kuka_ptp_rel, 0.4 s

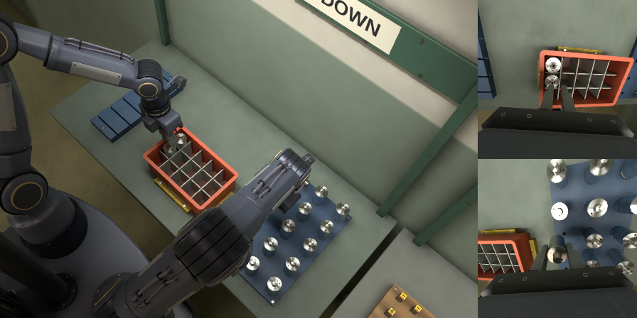R joints -4 27 -6 96 -9 57 3, 477 -217 114, 0 17 -99, 0 -99 -17, 35. L joints 3 27 27 106 -26 57 38, 420 90 128, 0 -16 -99, 0 -99 16, 14. Torso joints 510. Base. Camera 79 -458 1138, 37 32 -87, 69 -72 3

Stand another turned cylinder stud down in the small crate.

R: PTP_REL {A1 8.40, A2 -2.86, A3 5.58, A4 -1.79, A5 15.95, A6 5.80, A7 -11.41}
R: GRIP(24.9)
L: PTP_REL {A1 11.84, A2 -0.61, A3 6.85, A4 0.95, A5 14.82, A6 -6.31, A7 -14.57}
L: GRIP(20.6)
